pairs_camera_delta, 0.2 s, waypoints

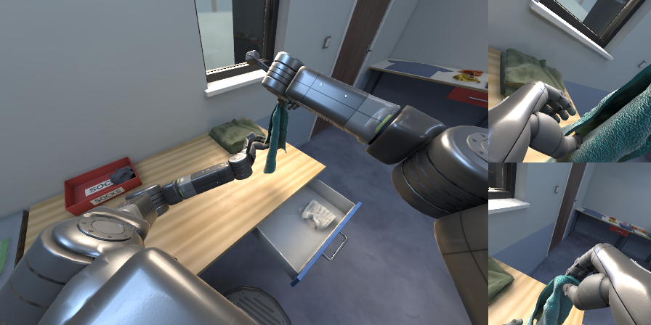R 132 -203 557, -5 30 95, 68 -69 26, 0, tips 13 47 122, 19 57 125, 4 56 125, -13 51 122, -27 53 109. L 94 -89 711, 81 -15 57, 53 59 -61, 29, tips 15 -25 124, 21 -69 125, 4 -69 126, -13 -70 122, -28 -72 109. Base. Head 30 44. Camera 1443, 0 -71 -70

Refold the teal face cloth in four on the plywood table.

R: position x=+0 y=+0 z=+0 thumb thumb_x=+6 thumb_y=+25 thumb_z=-14 index index_x=+0 index_y=-19 index_z=-8 middle middle_x=+0 middle_y=-8 middle_z=-4 ring ring_x=+0 ring_y=+0 ring_z=+0 little little_x=+0 little_y=+0 little_z=+0 | L: position x=+0 y=+1 z=+0 grip=-1 thumb thumb_x=+0 thumb_y=-1 thumb_z=+0 index index_x=+0 index_y=+1 index_z=+0 middle middle_x=+0 middle_y=+2 middle_z=+0 ring ring_x=+0 ring_y=+2 ring_z=+0 little little_x=+0 little_y=+2 little_z=+0 | base forward=+0 left=+0 turn_left=+0.0
